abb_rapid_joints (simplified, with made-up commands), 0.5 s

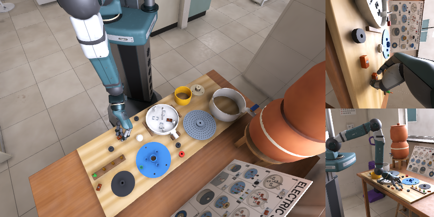R joints -22 65 122 -59 -54, 513 167 35, 57 -29 -77, 46 89 0, 13, tips 20 27 124, 15 67 126, 7 43 74. Torso joints 728. Base. Camera 733 419 748, -51 -10 -86, -23 97 2
MoveAbsJ [-22.4,64.9,121.9,-59.0,-54.0], v10, fine, tool0;
g_MoveTo 13.1;
Set_thumb [20.0,26.9,124.5];
Set_index [15.3,66.8,125.6];
Set_middle [6.5,43.1,74.1];
Set_torso [728.0];
Set_base [0.0,0.0,0.0];

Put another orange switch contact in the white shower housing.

MoveAbsJ [-22.5,65.0,122.0,-59.2,-54.1], v10, fine, tool0;
g_MoveTo 15.4;
Set_thumb [15.9,25.0,125.4];
Set_index [14.8,67.2,125.4];
Set_middle [6.4,43.3,73.6];
